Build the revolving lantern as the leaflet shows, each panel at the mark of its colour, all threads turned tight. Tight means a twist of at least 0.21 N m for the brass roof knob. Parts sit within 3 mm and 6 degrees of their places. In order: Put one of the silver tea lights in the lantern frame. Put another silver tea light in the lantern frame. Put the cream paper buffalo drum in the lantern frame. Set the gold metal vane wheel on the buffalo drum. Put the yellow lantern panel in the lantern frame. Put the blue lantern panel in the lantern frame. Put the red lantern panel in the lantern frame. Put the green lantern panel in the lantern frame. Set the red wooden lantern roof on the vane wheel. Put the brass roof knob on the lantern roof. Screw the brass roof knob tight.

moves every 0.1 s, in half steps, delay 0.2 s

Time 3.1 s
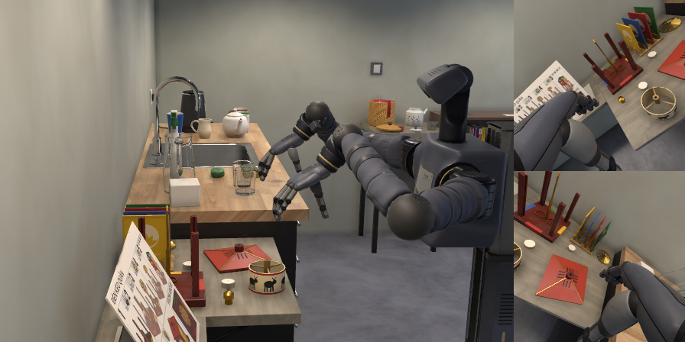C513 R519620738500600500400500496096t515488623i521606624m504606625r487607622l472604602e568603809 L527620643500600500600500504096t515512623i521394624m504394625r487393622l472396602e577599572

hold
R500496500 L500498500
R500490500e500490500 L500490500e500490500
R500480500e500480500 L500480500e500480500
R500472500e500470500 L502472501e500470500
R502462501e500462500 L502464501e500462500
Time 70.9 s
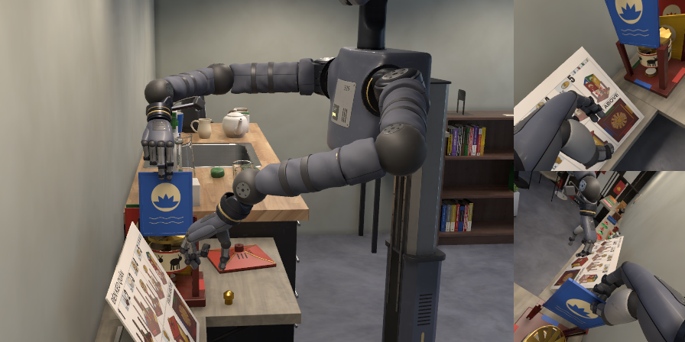C513 R443596644501600492513492401000t515539624i523554625m505554625r490543556l478542551e470547744 L474632590503599514597500474044t515483624i523424626m506423626r490460566l478461559e564559546

R502508501
R502520501500498500500e501506498
R501530503e501512498
R500538500e501518496
R499558502e503526499
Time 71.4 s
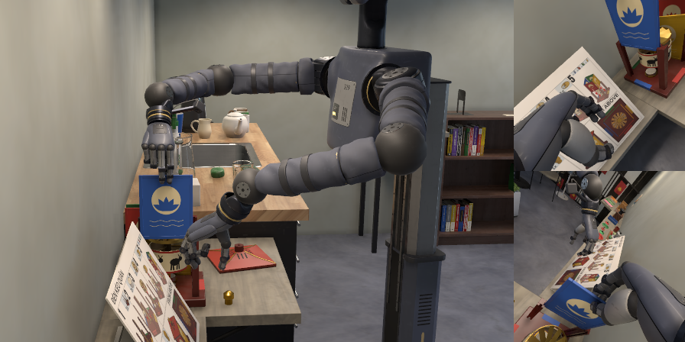C513 R444599644501600492513492401000t515539624i523554625m505554625r490543556l478542551e470548743 L474632590503599514597500474044t515483624i523424626m506423626r490460566l478461559e564558546

R500570500
R500578500
R500578500499500502500
R499580502
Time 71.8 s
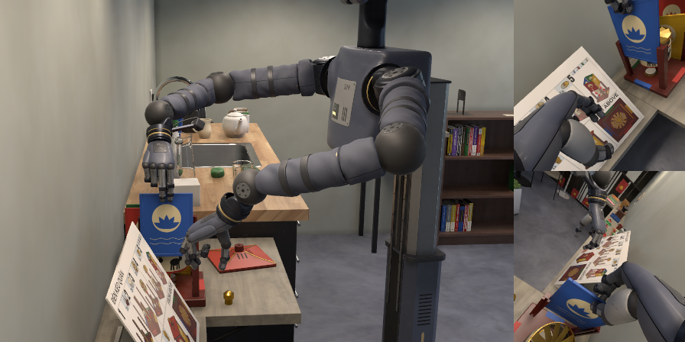C513 R444612644501600492513492401000t515539624i523554625m505554625r490543556l478542551e471553743 L474632590503599514597500474044t515483624i523424626m506423626r490460566l478461559e564558546

R500576500
R500566500e509534488
R500554500e506522489
R502538501
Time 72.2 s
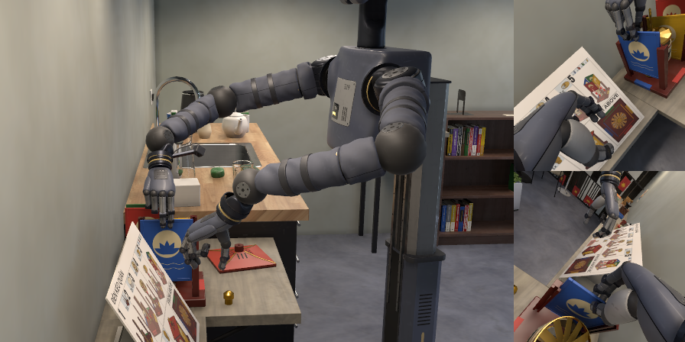C513 R444629644501600492514492401000t515539624i523554625m505554625r490543556l478542551e472564740 L474632590503599513597500474044t515483624i523424626m506423626r490460566l478461559e564558546

R500526500t501513495i499494497m500494497
R500516500t500504499i500498499m500498499
R500510500t500499500i500501500m500501500
R500504500t500498500i500502500m500502500
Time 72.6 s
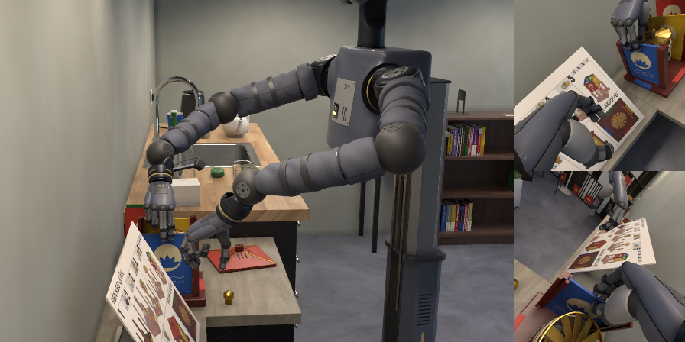C513 R444636644500600492514492401000t515539624i523554625m505554625r490543556l478542551e474568738 L474632590503599514597500474044t515483624i523424626m506423626r490460566l478461559e564558546

Rt500497500i500503500m500503500
Rt500496500i500504500m500504500
Rt500497500i500504500
R500496500m500503500r500498503l500499501
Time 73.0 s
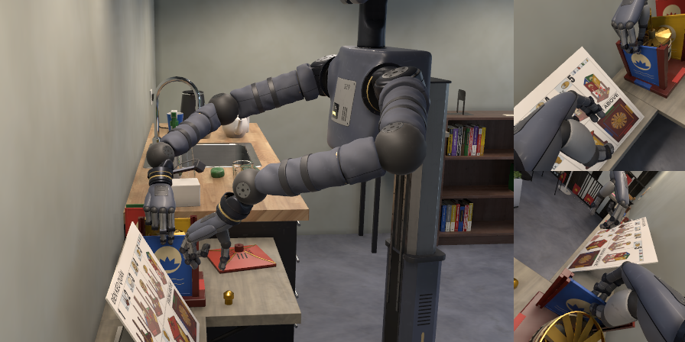C513 R444637644500600492514492401006t515536624i524557625m505557625r490543556l478542551e474569738 L474632590503599514597500474044t515483624i523424626m506423626r490460566l478461559e564558546

R502478501m501502500r500498506l501498505
R501456504t500498500i500502500m501503500r500499504l501497505
R495428513r500500503l501499506
R491412524503502499500r500500502e490446533
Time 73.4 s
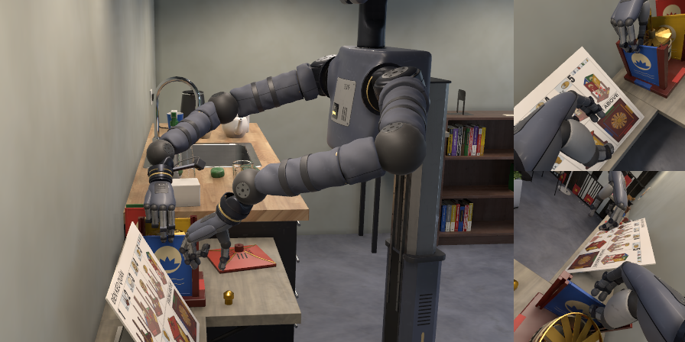C513 R444634644500600492514492401012t515534624i523560625m506561625r490541560l479540554e474568739 L474632590504599514597500474044t515483624i523424626m506423626r490460566l478461559e564558546

R485412548l500500503e494446547
R479426569r500500502e501458560
R472446588r500500502l500500501e508470567
R466466598r500500502l500500501
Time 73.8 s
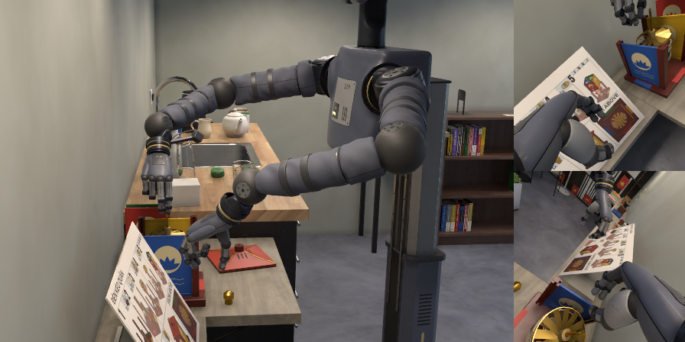C513 R441617652500600493512493401015t515532624i523562625m506562625r490541563l479539558e472558746 L474632590503599514597500474044t515483624i523424626m506423626r490460566l478461559e564558546

R464486604502502501500r500500502
R466500605
R467510603503500499500
R467520603503500499500e518502543
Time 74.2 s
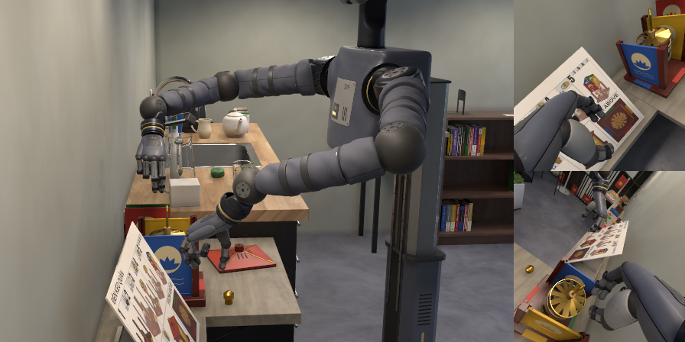C513 R434611673500600493512493401015t515532624i523562625m506562625r490541565l478539560e475554761 L474632590504599514597500474044t515483624i523424626m506423626r490460566l478461559e564558546

R465528600
R465534600502502501500
R469544597503502499500
R471550592
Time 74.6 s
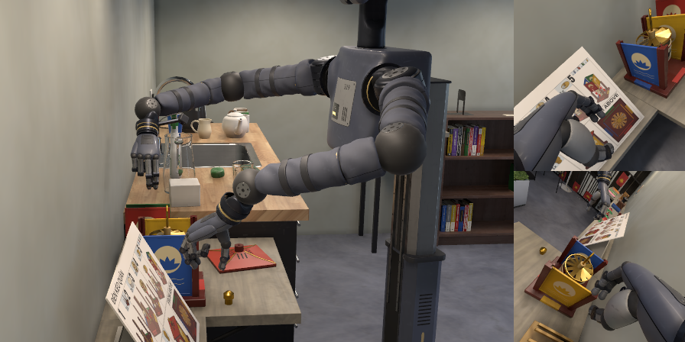C513 R427615695500600494511494401015t515532624i523562625m506562625r490541566l478539560e479555771 L474632590503599514597500474044t515483624i523424626m506423626r490460566l478461559e564558546

R473554580
R479554565502500501500e501518496
R486546538
R494532517
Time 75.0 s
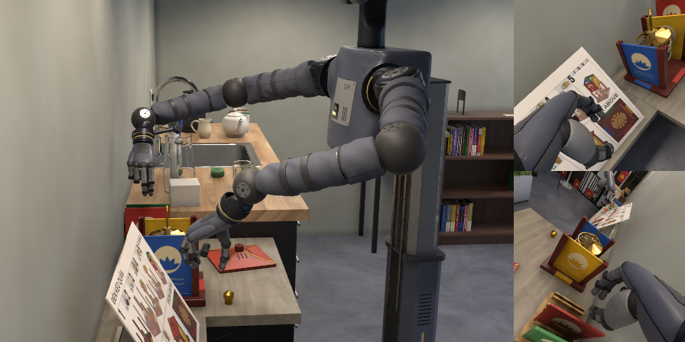C513 R421626714501600495511495401015t515532624i523562625m506562625r490541566l478539560e482561774 L474632590503599513597500474044t515483624i523424626m506423626r490460566l478461559e564558546

R500518506
R499504502502502501500
hold
hold
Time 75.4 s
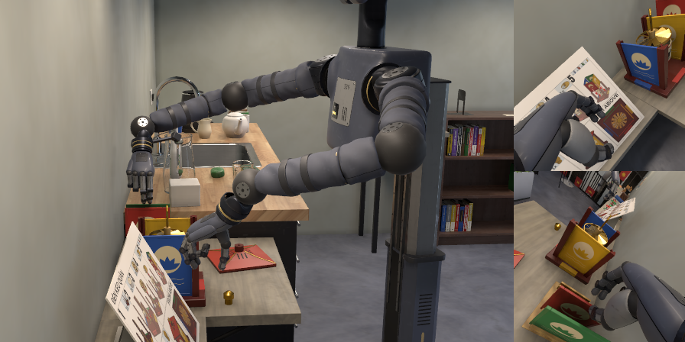C513 R419632718500600495511495401015t515532624i523562625m506562625r490541566l478539560e482563773 L474632590504599514597500474044t515483624i523424626m506423626r490460566l478461559e564558546

hold
R500512500
R502524501
R503526499
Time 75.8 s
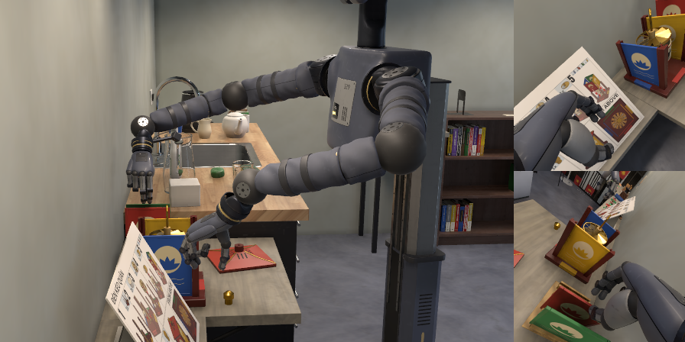C513 R419632718500600496510496401015t515532624i523562625m506562625r490541566l478539560e482563773 L474632590504599514597500474044t515483624i523424626m506423626r490460566l478461559e564558546

R501520498
R500520500
R500522500t500504500i500496500m500496500
R500520500m500495500
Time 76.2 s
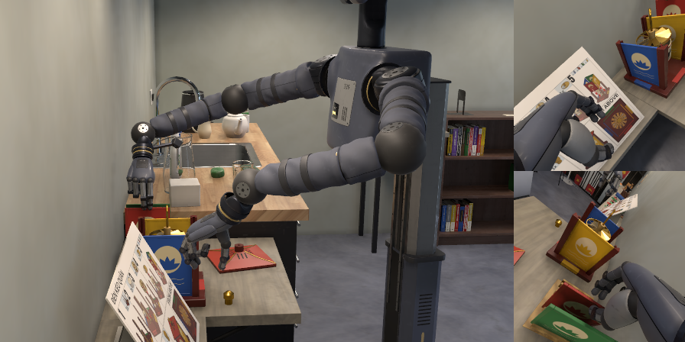C513 R419637718500600496510496401015t515532624i523562625m506562625r490541566l478539560e482566771 L474632590504599514597500474044t515483624i523424626m506423626r490460566l478461559e564558546

R500512500t500504500i500495500m500495500
R500504500t500504500i500495500m500495500
Rt500504500i500495500m500495500
Rt500504500i500495500m500495500
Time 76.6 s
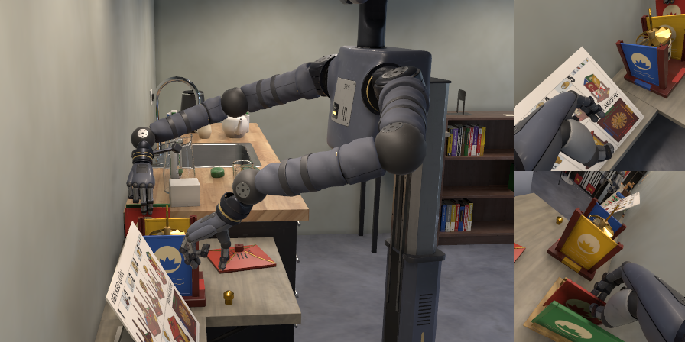C513 R419641718500600496510496401006t515536624i524557625m506557625r490541566l478539560e482568770 L474632590504599514597500474044t515483624i523424626m506423626r490460566l478461559e564558546

Rt501502499i500499499m500499499
Rt501510496i499496498m500496497r500500499l501500498
Rt502517493i498494497m499494496r500500497
Rt502518493i498492497m499492496l501500497
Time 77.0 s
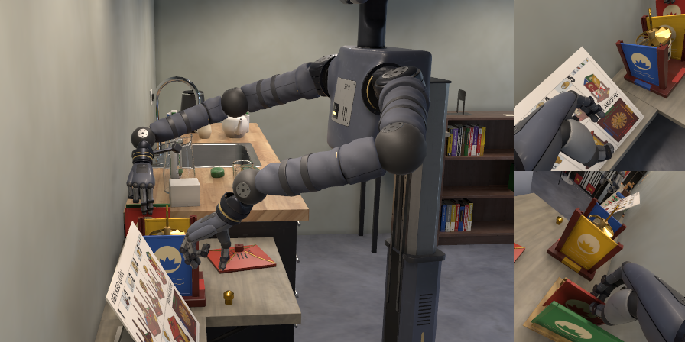C513 R419641717500600496510496401002t515537625i524554625m506554625r490541566l478539560e482568770 L474632590503599514597500474044t515483624i523424626m506423626r490460566l478461559e564558546

Rr500500497
R500496500t502516494i498491497r500500497l501500497
R500482500
R501462498r500500497l500500498
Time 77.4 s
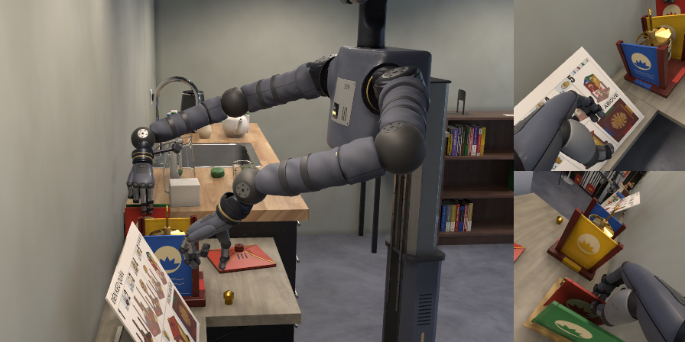C513 R419641718500600496510496401000t515539624i523554625m506554625r490541562l479539556e482568770 L474632590504599514597500474044t515483624i523424626m506423626r490460566l478461559e564558546

R503446499500502500500l500500498e501468522
R503438499500506500500r500501497l500500498
R503432497500518500500
R507430494498530499500
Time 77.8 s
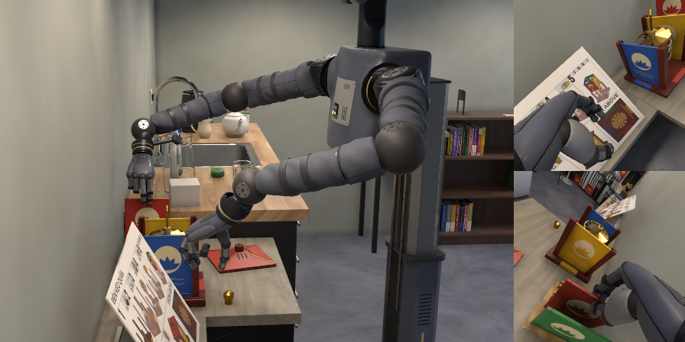C513 R419632717500600496509496400000t515539624i523554625m506554625r490540559l479539553e482564773 L474632590504599514597500474044t515483624i523424626m506423626r490460566l478461559e564558546

R509428488498536499500r499501498l500501499
R512428485498536499500
R516430478499536502500e520456537
R520434473499536502500r500501499l500501499e520454533
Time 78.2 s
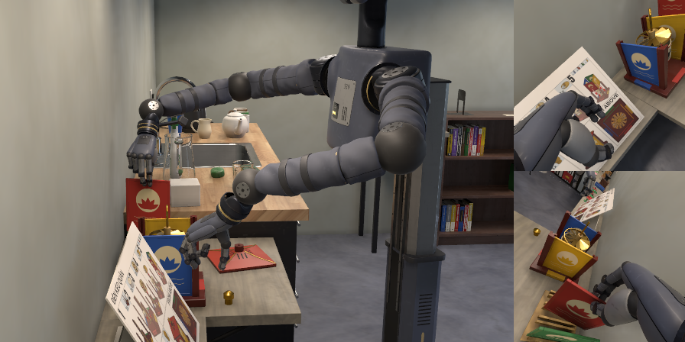C513 R421617715499600496487495401000t515539624i523554625m506554625r490542557l479540552e486557782 L474632590504599514597500474044t515483624i523424626m506423626r490460566l478461559e564558546

R525438467498536499500
R526442463498536499500
R530448458498536499500
R535454455498536499500
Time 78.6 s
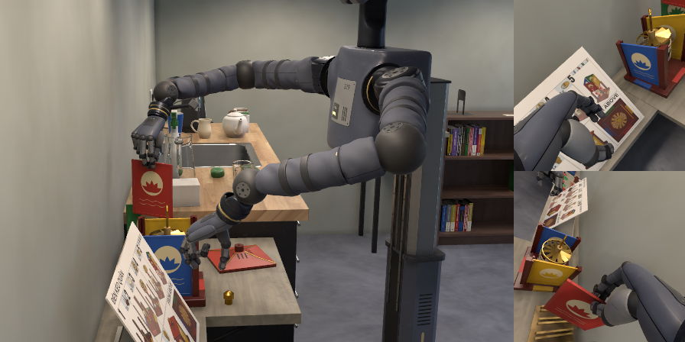C513 R425603709497600495461495408000t515539624i523554625m506554625r490543556l478541551e490548788 L474632590504599514597500474044t515483624i523424626m506423626r490460566l478461559e564558546

R538460450498536499500
R539466446499536497500
R541472445501538498500
R542476443500538500500
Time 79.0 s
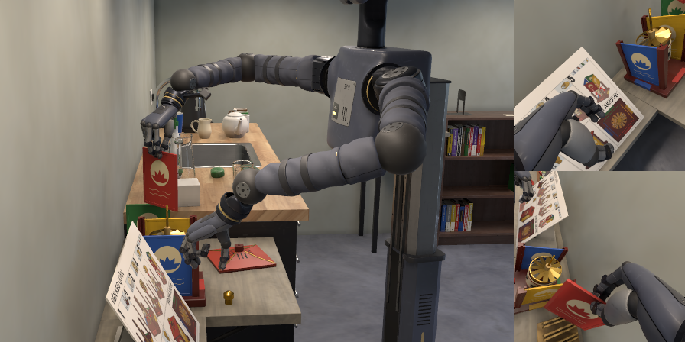C513 R433594699496600495439494421000t515539624i523554625m506554625r490543556l478541551e491542789 L474632590504599513597500474044t515483624i523424626m506423626r490460566l478461559e564558546

R543480441498536499500e470480459
R543486441498536499500e466484453
R543490441498538499500e461492439
R544494439498538499500e458494429
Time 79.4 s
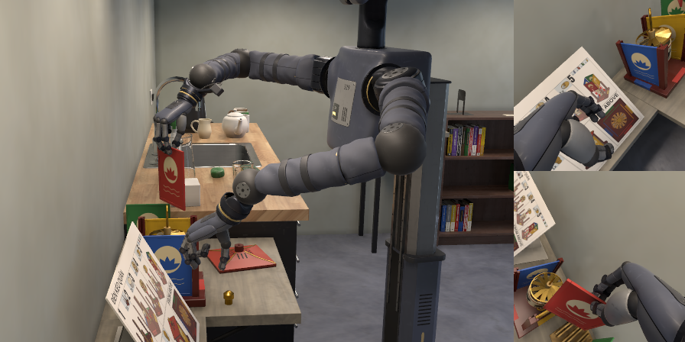C513 R442589687495600496420494440000t515539624i523554625m506554625r490543556l478541551e486538783 L474632590504599513597500474044t515483624i523424626m506423626r490460566l478461559e564558546

R545500440500536500500e458492417
R545504442500536500500
R544512444500536500500
R539514446500534500500
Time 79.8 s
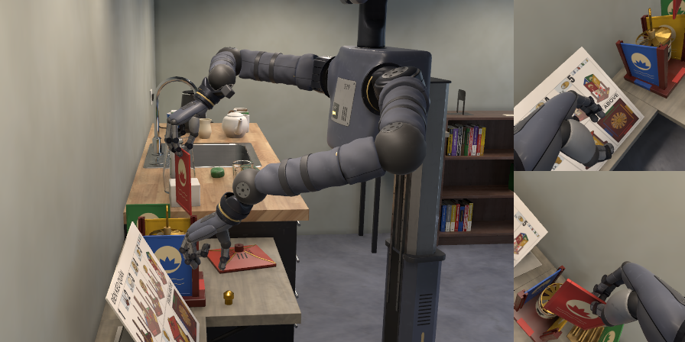C513 R451588674494600497407493464000t515539624i523554625m506554625r490543556l478541551e477536769 L474632590504599513597500474044t515483624i523424626m506423626r490460566l478461559e564558546

R529518462500526500500
R516516478500518500500
R507512492
hold
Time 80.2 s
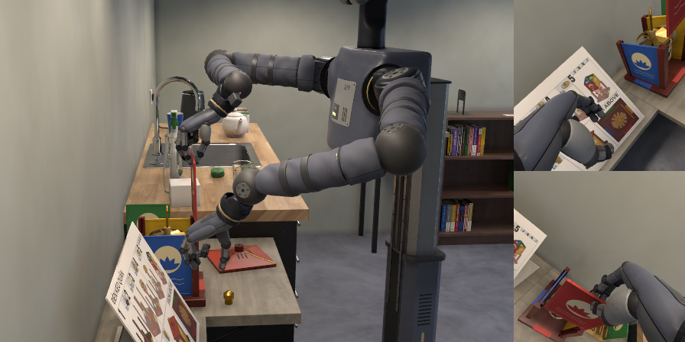C513 R459591664493600498401493485000t515539624i523554625m506554625r490543556l478541551e471538750 L474632590503599514597500474044t515483624i523424626m506423626r490460566l478461559e564558546

hold
hold
hold
R500500500497502503500
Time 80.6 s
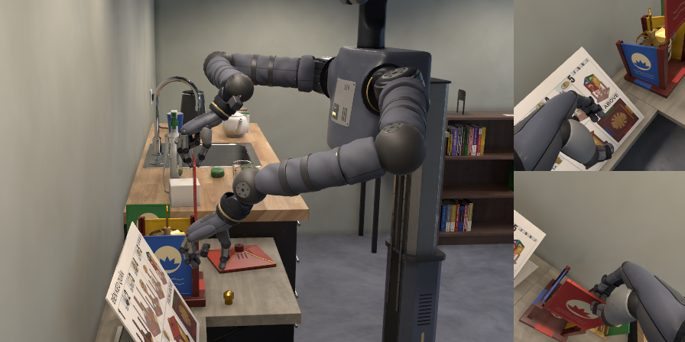C513 R459592664493600499401493488000t515539624i523554625m506554625r490543556l478541551e471539747 L474632590503599513597500474044t515483624i523424626m506423626r490460566l478461559e564558546

R500502500495502502500
R499506502
R497506501t501516494l500501500
R499510502
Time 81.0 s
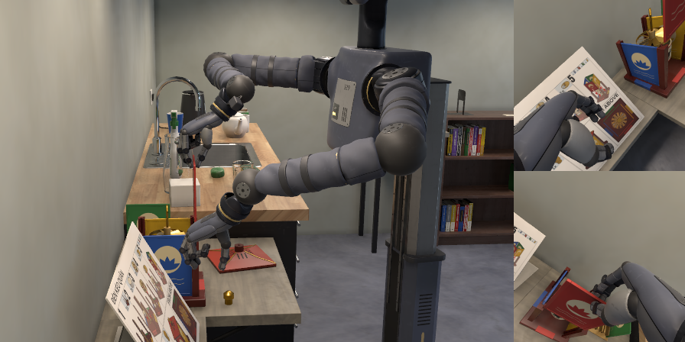C513 R459593664492600497401492488000t515539624i523554625m506554625r490543556l478541551e471539747 L474632590504599514597500474044t515483624i523424626m506423626r490460566l478461559e564558546

R500512500499500502500
R500512500
R500508500
Re500496500
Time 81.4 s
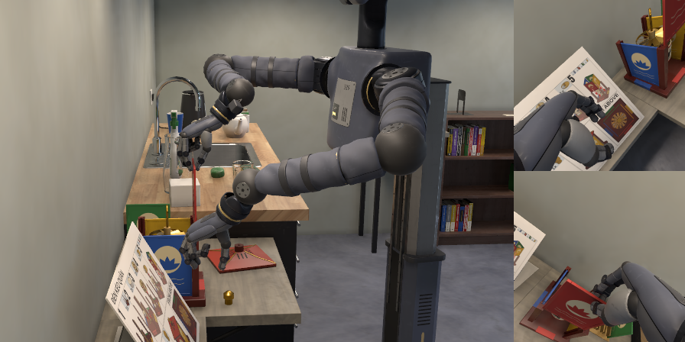C513 R459595664491600496401491489000t514539624i523554625m506554625r490543556l478542551e471541748 L474632590504599514597500474044t515483624i523424626m506423626r490460566l478461559e564558546

R500504500
hold
hold
R501496498
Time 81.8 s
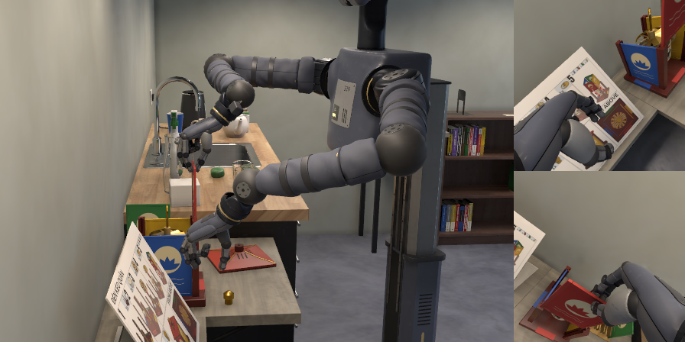C513 R459596664491600496401491489000t514539624i523553625m506554625r490543556l478542551e471540748 L474632590504599513597500474044t515483624i523424626m506423626r490460566l478461559e564559546

R501488498
R500482500
R500482500
hold
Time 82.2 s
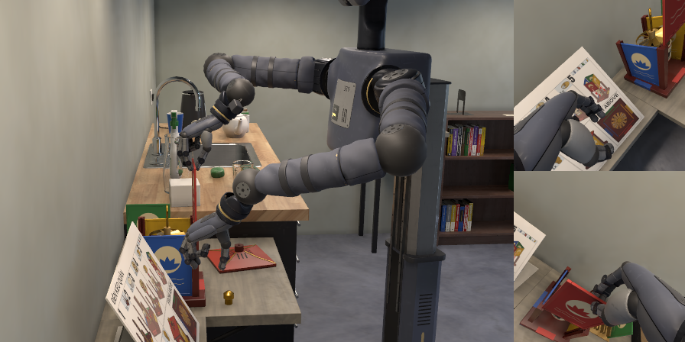C513 R459594664491600496401491489000t514539624i523554625m506554625r490543556l478542551e471540748 L474632590504599514597500474044t515483624i523424626m506423626r490460566l478461559e564559546

R500496500
hold
hold
R500502500502504501500
R500504500504506501500
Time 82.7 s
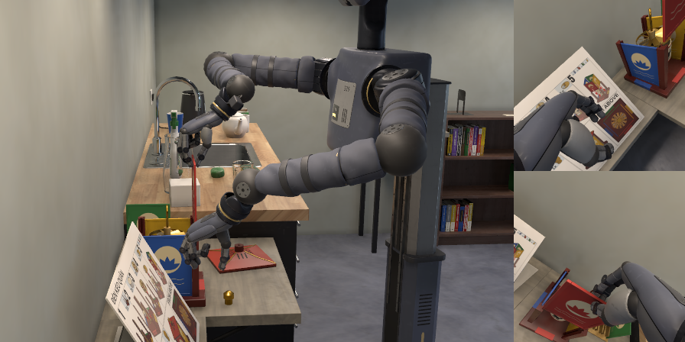C513 R459592664491600496401491488000t514539624i523554625m506554625r490543556l478542551e471539748 L474632590503599514597500474044t515483624i523424626m506423626r490460566l478461559e564559546

R501506498
R501508498
R502510501
R501512503
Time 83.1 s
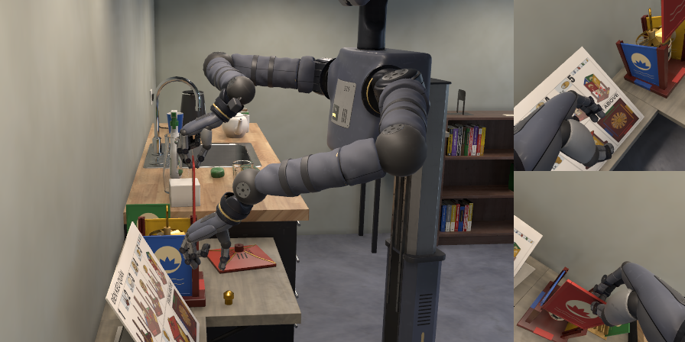C513 R459593664491600498401491491000t514539624i523554625m506554625r490543556l478542551e470539746 L474632590503599514597500474044t515483624i523424626m506423626r490460566l478461559e564559546

R499512502
R500508500
hold
hold
